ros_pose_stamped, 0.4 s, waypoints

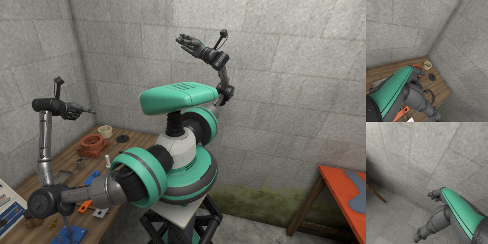R 204 -266 772, 86 44 25, 45 -89 3, 96, tips 15 -12 123, 21 106 124, 4 106 125, -13 107 122, -28 104 102. L 490 76 444, -19 -83 -53, -96 5 27, 72, tips 15 12 123, 15 -106 124, 6 -44 74, -10 -40 66, -22 -39 60. Base. Camera -301 492 871, 45 -74 -51, -84 -55 5
right_pose: {position: {x: 0.2045, y: -0.2663, z: 0.7722}, orientation: {x: -0.593, y: -0.151, z: -0.771, w: 0.174}}
right_gripper: {position: 0.0960}
right_thumb: {thumb_x: 0.0149, thumb_y: -0.0121, thumb_z: 0.1231}
right_index: {index_x: 0.0211, index_y: 0.1057, index_z: 0.1242}
right_middle: {middle_x: 0.0039, middle_y: 0.1063, middle_z: 0.1253}
right_ring: {ring_x: -0.0125, ring_y: 0.1067, ring_z: 0.1216}
right_little: {little_x: -0.0281, little_y: 0.1044, little_z: 0.1022}
left_pose: {position: {x: 0.4904, y: 0.0758, z: 0.4437}, orientation: {x: 0.648, y: -0.586, z: 0.238, w: 0.424}}
left_gripper: {position: 0.0719}
left_thumb: {thumb_x: 0.0151, thumb_y: 0.0123, thumb_z: 0.1230}
left_index: {index_x: 0.0154, index_y: -0.1055, index_z: 0.1238}
left_middle: {middle_x: 0.0060, middle_y: -0.0437, middle_z: 0.0744}
left_ring: {ring_x: -0.0098, ring_y: -0.0400, ring_z: 0.0664}
left_little: {little_x: -0.0216, little_y: -0.0388, little_z: 0.0597}
base: {forward: 0.0000, left: 0.0000, turn_left: 0.000}

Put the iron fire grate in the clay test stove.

right_pose: {position: {x: 0.2051, y: -0.2655, z: 0.7723}, orientation: {x: -0.593, y: -0.151, z: -0.771, w: 0.174}}
right_thumb: {thumb_x: 0.0149, thumb_y: -0.0120, thumb_z: 0.1231}
left_pose: {position: {x: 0.4908, y: 0.0766, z: 0.4436}, orientation: {x: 0.648, y: -0.586, z: 0.238, w: 0.424}}
left_gripper: {position: 0.0714}
left_thumb: {thumb_x: 0.0150, thumb_y: 0.0120, thumb_z: 0.1231}
left_index: {index_x: 0.0156, index_y: -0.1056, index_z: 0.1242}
left_middle: {middle_x: 0.0057, middle_y: -0.0431, middle_z: 0.0747}
left_ring: {ring_x: -0.0098, ring_y: -0.0402, ring_z: 0.0665}
left_little: {little_x: -0.0215, little_y: -0.0388, little_z: 0.0596}
base: {forward: 0.0073, left: -0.0063, turn_left: -0.062}
